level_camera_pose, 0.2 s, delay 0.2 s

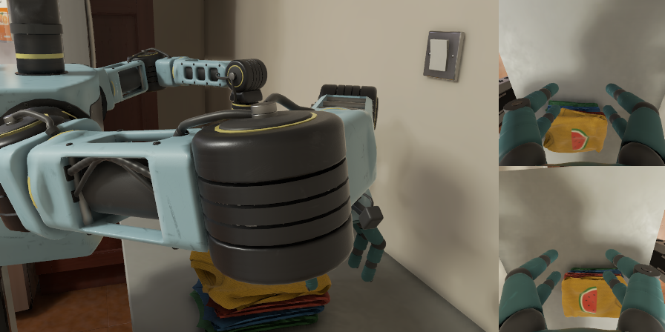R 123 322 545, 0 100 0, -96 0 -27, 66, tips 19 -41 131, 19 41 131, -19 40 131, -19 -41 131. L -5 322 948, 0 100 0, 96 0 27, 66, tips 19 41 131, 19 -41 131, -19 -41 131, -19 41 131. Base. Camera 1292, 1 30 95, 100 -2 0
R531580386500600500404500473066t500500500i500500500m500500500r500500500 L499581487500600500596500527066t500500500i500500500m500500500r500500500 B500500500

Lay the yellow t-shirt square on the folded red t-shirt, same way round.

R529577383500600500404500473080t500492500i500508500m500508500r500492500 L494577491500600500596500527080t500508500i500492500m500492500r500508500
